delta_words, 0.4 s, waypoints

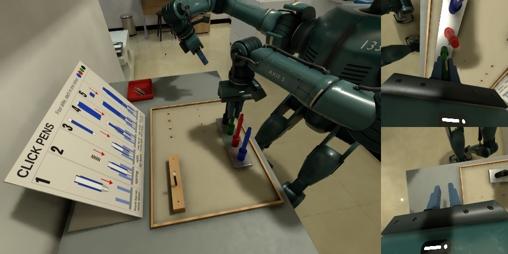R 44 323 699, 51 85 14, 25 1 -97, 20. L 130 394 437, -1 100 -1, -99 -1 -14, 13. Base. Camera 503, -2 72 70, 100 3 0

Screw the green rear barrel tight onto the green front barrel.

R right 0 L right 0 tipnear 1 cw 51 close 4 B500500500
